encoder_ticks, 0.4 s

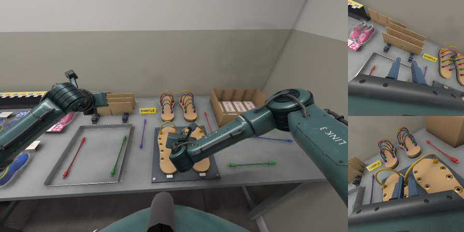R joints 84 17 -123 108 13 -88 -46, 513 -64 82, 88 -9 -47, -19 -97 -17, 11. L joints 48 47 -43 112 26 -82 -125, 582 269 213, 76 13 -63, 17 -98 2, 30. Torso joints 442. Base. Camera 113 -6 538, 75 -5 -66, -7 -100 0
3002,2237,653,3280,2191,1051,1526,11,2600,2578,1557,3322,2349,1112,621,30,442,0,0,2048

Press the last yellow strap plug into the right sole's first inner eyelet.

3002,2190,661,3242,2285,992,1447,0,2600,2579,1557,3323,2349,1113,621,30,442,0,0,2048
